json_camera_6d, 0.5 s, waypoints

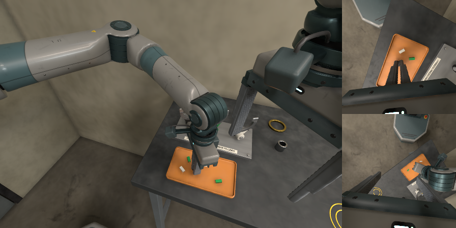R 159 74 303, 0 72 69, -43 -62 65, 128. L 83 181 573, 0 72 69, -22 -67 71, 8. Camera 552, 0 -72 -69
{"right": {"position": [0.159, 0.074, 0.303], "rotation": [-0.904, 0.297, -0.309, -0.428, -0.623, 0.654], "gripper": 0.128}, "left": {"position": [0.083, 0.181, 0.573], "rotation": [-0.976, 0.153, -0.156, -0.218, -0.673, 0.707], "gripper": 0.008}}

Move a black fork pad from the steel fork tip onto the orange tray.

{"right": {"position": [0.159, 0.073, 0.302], "rotation": [-0.904, 0.297, -0.308, -0.428, -0.623, 0.655], "gripper": 0.128}, "left": {"position": [0.083, 0.186, 0.579], "rotation": [-0.976, 0.154, -0.156, -0.219, -0.676, 0.703], "gripper": 0.000}}
